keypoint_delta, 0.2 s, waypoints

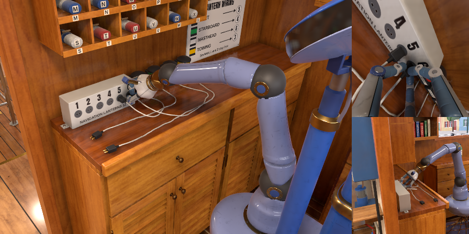R -143 623 1107, -57 61 55, 40 -39 83, 10, tips 0 -18 145, 2 1 138, -17 9 145. Base. Camera 691, 2 55 84, 100 -4 0

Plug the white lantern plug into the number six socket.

R500501501498502496501499504t500498500i502500500m499500500 B500500500
